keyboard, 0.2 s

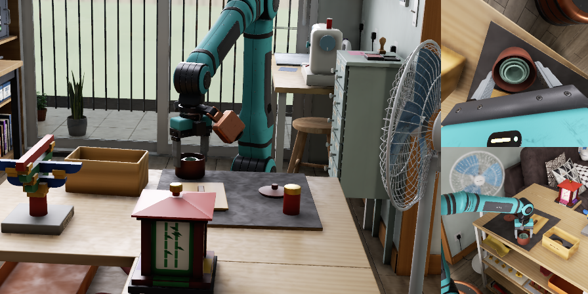R -65 559 1883, 0 100 0, 76 0 66, 82. Camera 613, 1 27 96, 100 -3 0

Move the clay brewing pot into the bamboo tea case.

> x11
